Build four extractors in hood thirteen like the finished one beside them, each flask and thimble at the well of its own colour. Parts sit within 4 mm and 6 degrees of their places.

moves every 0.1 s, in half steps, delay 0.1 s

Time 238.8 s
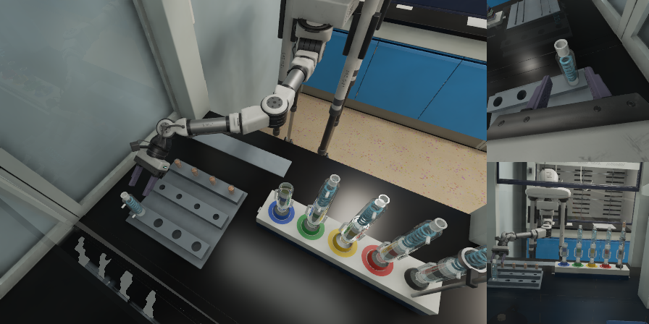C554 R401683356451554431419501558059e519647410

R475526465
R473528463
R475526465
R481520473
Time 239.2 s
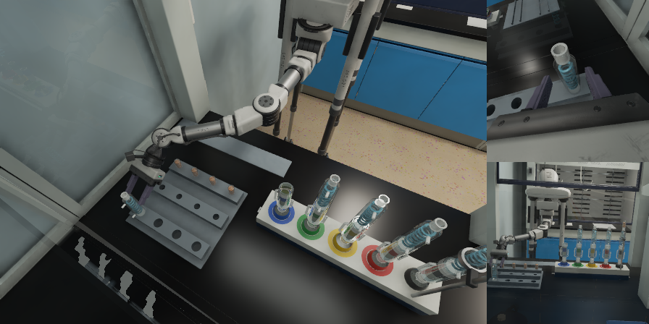C554 R396688349451554431419501558059e510649416

R487514480
R492508490
hold
hold
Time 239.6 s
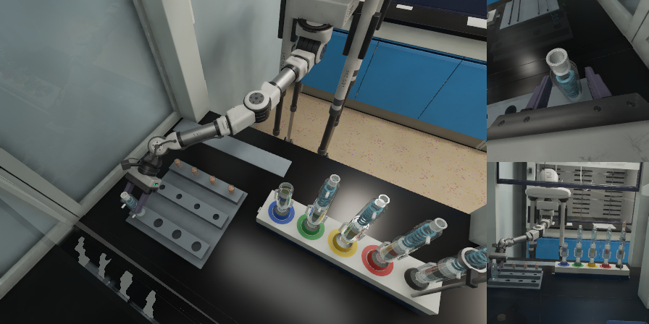C554 R394691345451554431419501558059e506649419

R502498500500500500473
hold
R500500500
hold
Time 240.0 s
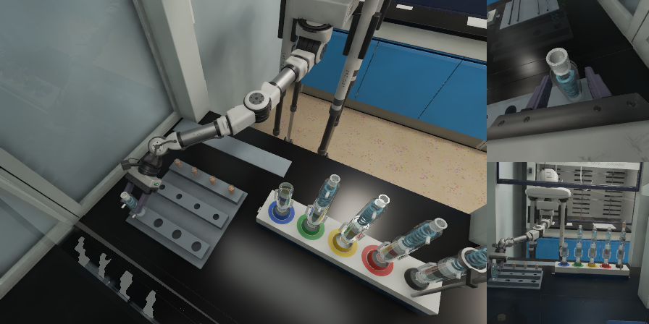C554 R394691345451554431419501558059e506649419

hold
hold
hold
hold
R500500500500500500493
R500500500500500500504
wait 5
R500486500
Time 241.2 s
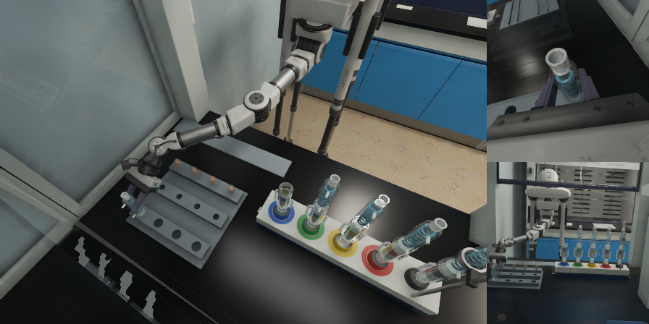C554 R394691345451554431419501558037e506649419

R500470500
R500444500
R500432500
R500438500
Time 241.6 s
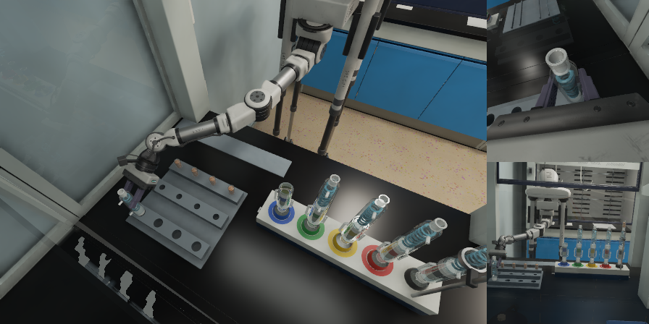C554 R394680345451554431419501558037e507645418

R500458500
R500478500
hold
hold
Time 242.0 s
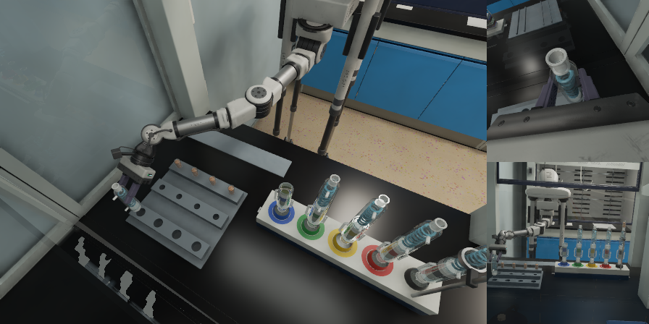C554 R394676345451554431419501558037e507642417

hold
R500488500
R504472500
R518450498
R540438497
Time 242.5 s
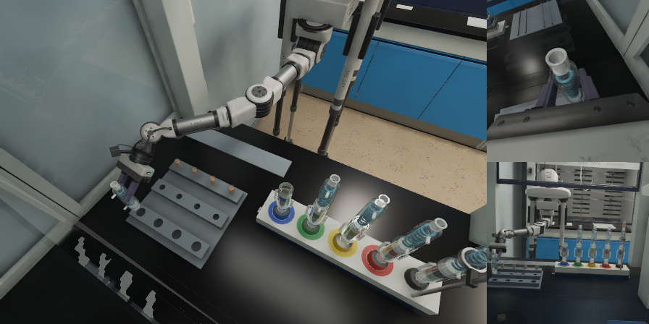C554 R395671345451554431419501558037e509640416

R568434494
R590442494
R604450493
R608458493e615478455
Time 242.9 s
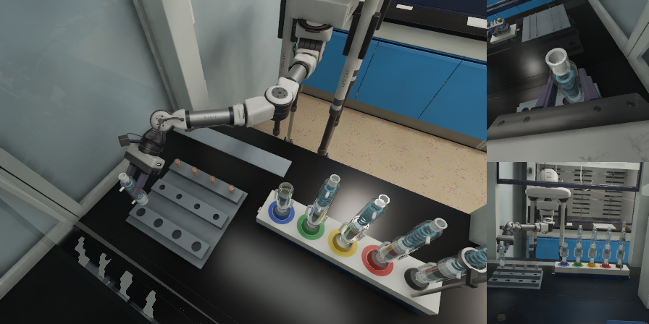C554 R415658344451554431419501558037e528635405

R608462493
R608462493500502500500
R610466493
R610466491
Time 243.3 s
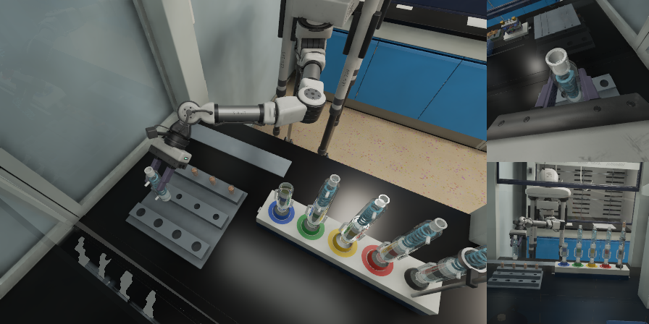C554 R437650342450553431419501559037e551632399

R610468493
R610466493
R612466493
R612464491e600486513
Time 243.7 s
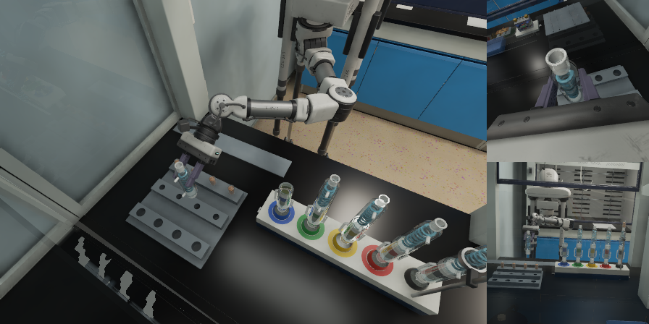C554 R459643341450553432419501559037e572630399

R610466493e598486519
R610466493e597488525
R610468493
R612466491
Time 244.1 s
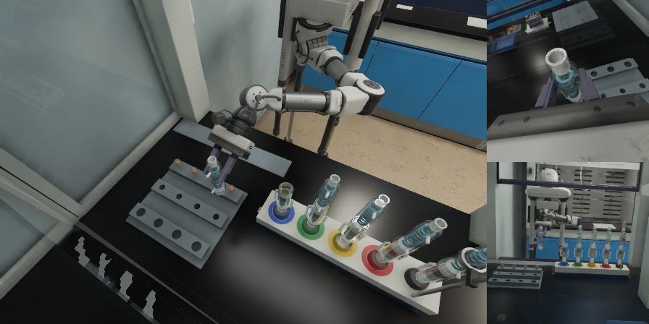C554 R479637339450553432419500559037e592628403

R610468493
R610468493
R610470493
R610474493
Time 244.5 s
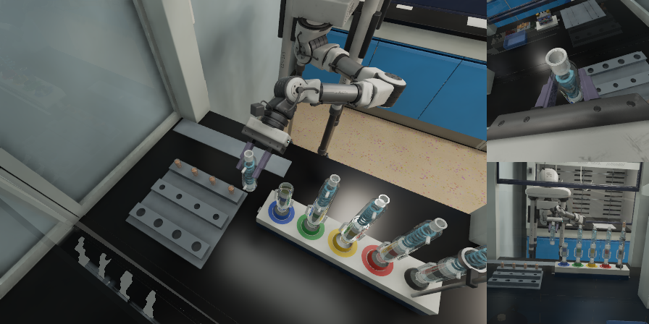C554 R502631338450553432419500559037e609628411

R600480493500502500500
R584488494
R560500496
R538506497
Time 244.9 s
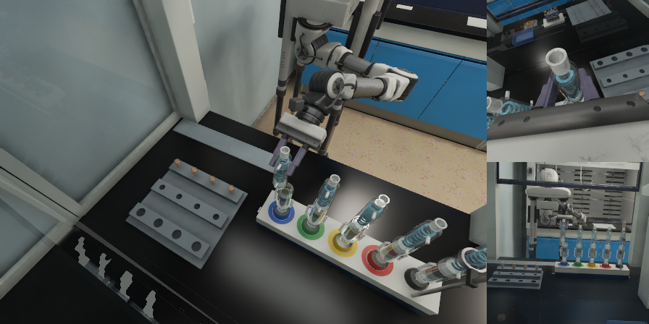C554 R520628337450553432420500560037e620631419

R518506498
hold
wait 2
R500508500
R500516500
